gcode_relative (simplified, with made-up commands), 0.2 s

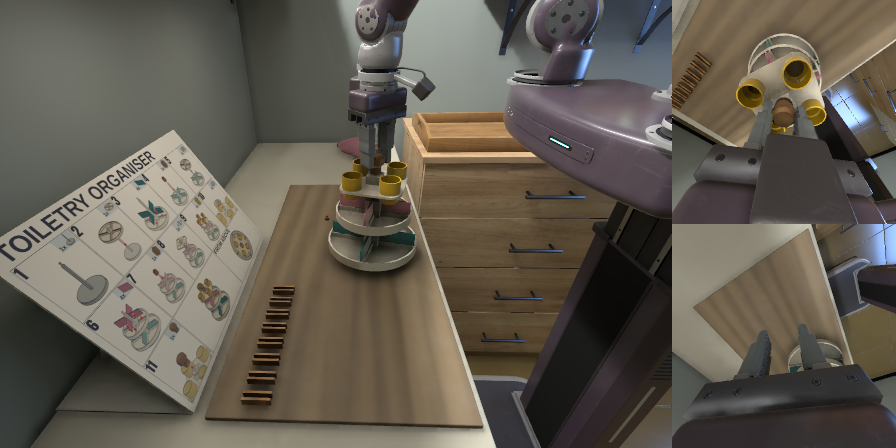R 390 -309 209, 0 0 -100, -95 30 0, 40. L 391 -75 223, -1 0 -100, -79 -61 0, 32. Base. Camera 437 529 449, 5 -85 -52, -100 -4 -2

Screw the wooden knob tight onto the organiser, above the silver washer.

T2 G91 G1 X0.2 Y0.3 Z-0.1 A0.2 B-0.2 C-24.3 S0.4
